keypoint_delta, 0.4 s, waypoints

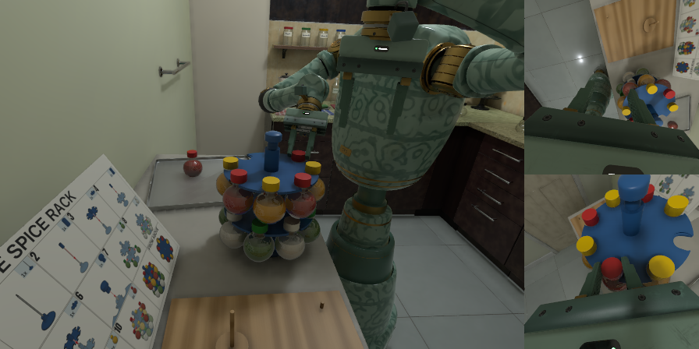R 107 276 730, -21 66 -72, -96 -1 27, 35. L 168 119 461, -1 100 0, -93 -1 37, 60. Base. Camera 510, 2 42 91, 100 -4 0

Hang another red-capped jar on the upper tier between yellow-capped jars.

R513500484491500502510500496 L500500500 B500500500
